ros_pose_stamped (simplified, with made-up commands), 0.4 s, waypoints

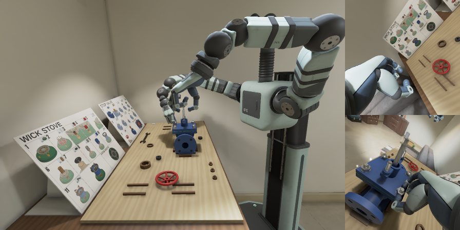R 504 -116 138, -33 10 -94, 26 96 1, 12, tips 15 22 90, 14 57 91, 5 36 62, -8 34 55. L 557 293 298, -1 0 -100, -98 20 1, 11, tips 14 -22 91, 14 -57 92, 5 -36 62, -8 -34 55. Base. Camera 682 774 417, -18 -95 -24, -98 20 -6
right_pose: {position: {x: 0.5037, y: -0.1156, z: 0.1378}, orientation: {x: -0.131, y: -0.976, z: -0.026, w: 0.172}}
right_gripper: {position: 0.0120}
right_thumb: {thumb_x: 0.0145, thumb_y: 0.0218, thumb_z: 0.0905}
right_index: {index_x: 0.0144, index_y: 0.0566, index_z: 0.0913}
right_middle: {middle_x: 0.0055, middle_y: 0.0363, middle_z: 0.0623}
right_ring: {ring_x: -0.0082, ring_y: 0.0340, ring_z: 0.0552}
left_pose: {position: {x: 0.5570, y: 0.2928, z: 0.2985}, orientation: {x: 0.634, y: -0.774, z: -0.002, w: 0.005}}
left_gripper: {position: 0.0114}
left_thumb: {thumb_x: 0.0139, thumb_y: -0.0225, thumb_z: 0.0906}
left_index: {index_x: 0.0143, index_y: -0.0566, index_z: 0.0916}
left_middle: {middle_x: 0.0050, middle_y: -0.0363, middle_z: 0.0622}
left_ring: {ring_x: -0.0081, ring_y: -0.0337, ring_z: 0.0550}
base: {forward: 0.0000, left: 0.0000, turn_left: 0.000}

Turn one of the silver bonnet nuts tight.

right_pose: {position: {x: 0.5036, y: -0.1165, z: 0.1366}, orientation: {x: 0.091, y: -0.980, z: 0.013, w: 0.175}}
right_gripper: {position: 0.0119}
right_thumb: {thumb_x: 0.0146, thumb_y: 0.0223, thumb_z: 0.0907}
right_index: {index_x: 0.0144, index_y: 0.0576, index_z: 0.0913}
right_middle: {middle_x: 0.0055, middle_y: 0.0363, middle_z: 0.0624}
right_ring: {ring_x: -0.0082, ring_y: 0.0340, ring_z: 0.0553}
left_pose: {position: {x: 0.5574, y: 0.2931, z: 0.2982}, orientation: {x: 0.634, y: -0.774, z: -0.002, w: 0.004}}
left_gripper: {position: 0.0115}
left_thumb: {thumb_x: 0.0139, thumb_y: -0.0218, thumb_z: 0.0908}
left_index: {index_x: 0.0138, index_y: -0.0564, index_z: 0.0913}
left_middle: {middle_x: 0.0050, middle_y: -0.0364, middle_z: 0.0623}
left_ring: {ring_x: -0.0081, ring_y: -0.0337, ring_z: 0.0551}
base: {forward: 0.0001, left: -0.0002, turn_left: 0.000}
